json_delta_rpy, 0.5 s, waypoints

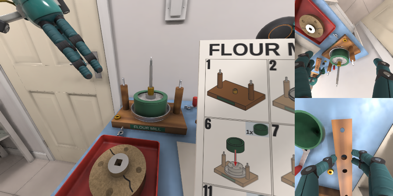R 395 -409 875, -1 -1 -100, -100 2 1, 33, tips 0 -25 145, 12 25 146, -12 25 146. L 488 62 1036, 16 -40 -90, 93 37 0, 126, tips 0 82 141, 12 -81 142, -12 -81 142. Base. Head -14 24. Camera 198 -23 1065, 88 -23 -41, -25 -97 0

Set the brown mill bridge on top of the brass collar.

{"right": {"position": {"x": 21.7, "y": 125.5, "z": 144.3}, "rotation": {"roll": 0.2, "pitch": 0.0, "yaw": -10.9}, "grip": 0.15, "thumb": {"thumb_x": 0.0, "thumb_y": 32.4, "thumb_z": -15.6}, "index": {"index_x": 0.0, "index_y": -26.3, "index_z": -10.4}, "middle": {"middle_x": 0.0, "middle_y": -27.0, "middle_z": -10.0}}, "left": {"position": {"x": -0.2, "y": 0.1, "z": 0.2}, "thumb": {"thumb_x": 0.0, "thumb_y": -0.1, "thumb_z": 0.1}, "index": {"index_x": 0.0, "index_y": 0.2, "index_z": 0.3}, "middle": {"middle_x": 0.0, "middle_y": -0.1, "middle_z": -0.1}}, "base": {"forward": 0.1, "left": -0.1, "turn_left": 0.0}}
